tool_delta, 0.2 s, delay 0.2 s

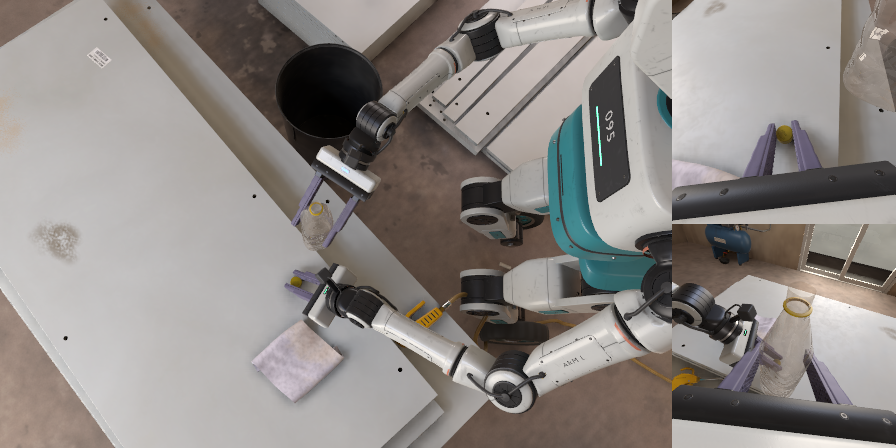R -18 1078 308, -47 57 -67, -82 0 57, 67. L -60 1259 235, -57 74 35, 52 0 85, 26. Camera 1827, 3 96 29, 100 -3 0

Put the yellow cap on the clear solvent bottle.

R500500500500500500491 L542503443498501501474
